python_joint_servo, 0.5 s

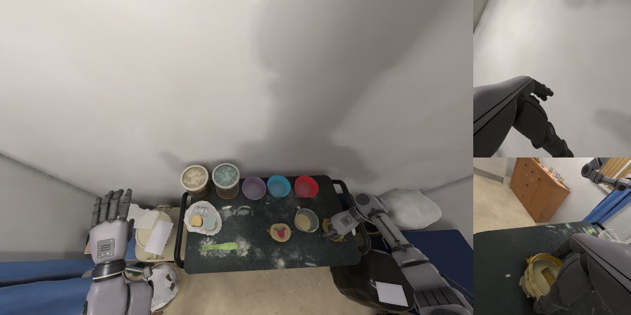R joints -10 49 82 85 -94 -120, 248 -486 22, -2 4 -100, -35 94 4, 80, tips 15 -1 124, 25 95 127, 5 91 126, -12 43 55, -28 40 51. L joints -32 12 139 -35 -14 29, 405 291 365, 86 16 -49, -51 20 -84, 96, tips 15 12 123, 26 -105 124, 5 -106 125, -16 -106 122, -40 -102 103. Torso joints 553. Base. Head -10 58. Camera 228 -12 852, 52 -9 -85, -17 -99 0
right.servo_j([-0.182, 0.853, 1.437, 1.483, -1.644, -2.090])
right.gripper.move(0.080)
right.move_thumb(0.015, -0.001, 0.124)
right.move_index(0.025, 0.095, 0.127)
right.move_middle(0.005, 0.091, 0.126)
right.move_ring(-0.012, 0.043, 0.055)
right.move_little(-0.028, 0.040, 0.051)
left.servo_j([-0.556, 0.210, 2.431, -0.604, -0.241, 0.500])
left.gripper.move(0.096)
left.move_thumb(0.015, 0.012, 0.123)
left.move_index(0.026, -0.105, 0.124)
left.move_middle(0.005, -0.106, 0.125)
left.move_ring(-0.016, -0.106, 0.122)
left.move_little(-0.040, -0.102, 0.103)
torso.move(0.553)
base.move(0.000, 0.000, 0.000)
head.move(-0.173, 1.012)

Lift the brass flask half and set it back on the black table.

right.servo_j([-0.183, 0.855, 1.435, 1.486, -1.642, -2.094])
right.gripper.move(0.086)
right.move_thumb(0.015, -0.006, 0.125)
right.move_index(0.025, 0.098, 0.127)
right.move_middle(0.005, 0.097, 0.126)
left.servo_j([-0.556, 0.210, 2.432, -0.602, -0.242, 0.498])
head.move(-0.171, 1.013)
